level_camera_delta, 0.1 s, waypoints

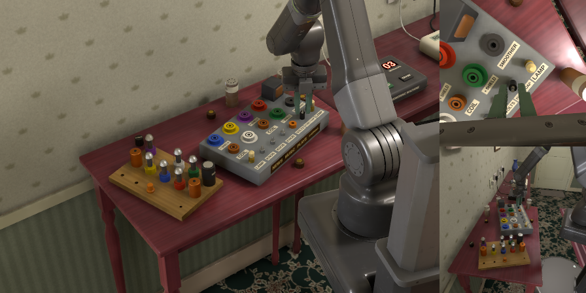R 183 1145 1563, 0 100 0, 100 0 3, 16. Camera 2025, -2 63 78, 100 3 0

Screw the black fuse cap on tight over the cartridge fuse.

R501499501500501500500
